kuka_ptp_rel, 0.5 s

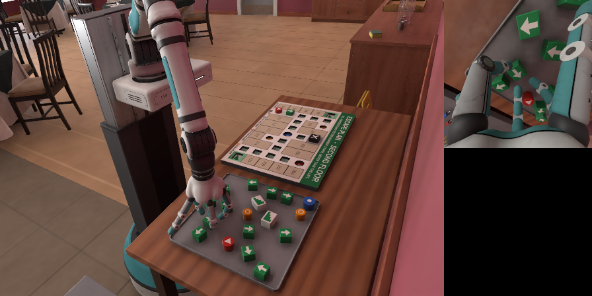R joints 29 44 108 0 27 -27, 495 -237 45, 0 0 -100, 100 -3 0, 44, tips 0 -30 147, 110 -36 132, 18 24 147, -18 25 146, -112 -36 130. Torso joints 746. Base. Camera 956 -676 689, -55 63 -55, 78 61 -9

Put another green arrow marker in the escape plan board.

PTP_REL {A1 0.06, A2 1.73, A3 -0.67, A4 0.00, A5 -1.06, A6 -0.06}
GRIP(27.7)
SET_thumb({thumb_x 0.0, thumb_y 6.9, thumb_z 0.0})
SET_middle({middle_x -4.0, middle_y -5.1, middle_z 0.1})
SET_ring({ring_x 2.5, ring_y -3.2, ring_z 0.0})
